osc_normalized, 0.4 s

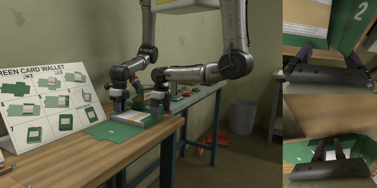R 262 -140 43, 0 0 -100, -91 -41 0, 26. L 119 -1 43, -2 -1 -100, -92 -40 2, 93. Base. Camera 737 812 363, -52 -82 -23, -85 53 1

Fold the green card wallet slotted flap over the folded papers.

[0.000, 0.000, 0.000, 0.000, 0.000, 0.000, 0.45, 0.012, 0.007, 0.001, -0.001, -0.015, 0.002, -0.62, 0.000, 0.000, 0.000]
